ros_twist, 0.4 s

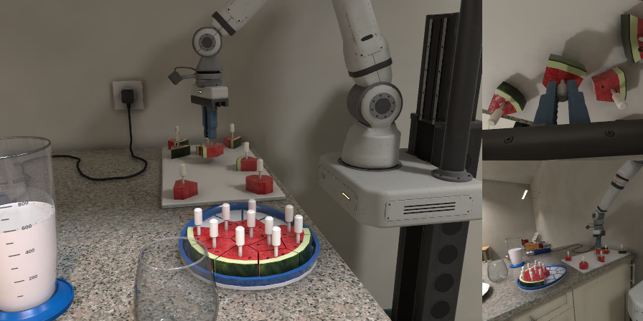R 480 -39 87, 0 0 -100, 39 -92 0, 11. Camera 581 1024 323, -16 -95 -28, -99 17 -1

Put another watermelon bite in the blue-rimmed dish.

twist: {linear: {x: 0.022, y: 0.165, z: 0.119}, angular: {x: 0.00, y: 0.00, z: -0.14}}
gripper: {position: 0.009}
